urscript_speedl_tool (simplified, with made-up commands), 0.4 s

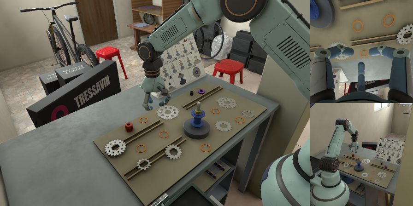R -26 519 707, 0 100 -1, -100 0 0, 40, tips 0 -28 133, 24 14 132, -24 14 133. Base. Camera 1490, -3 58 81, 100 4 0

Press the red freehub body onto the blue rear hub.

speedl(in_tool([-0.015, 0.201, 0.106, -0.01, -0.01, -0.30]), a=5)
rq_move(183)
set_thumb([0.000, 0.000, 0.000])
set_index([0.000, 0.000, 0.000])
set_middle([0.000, 0.000, 0.000])
set_base([0.000, 0.000, 0.000])
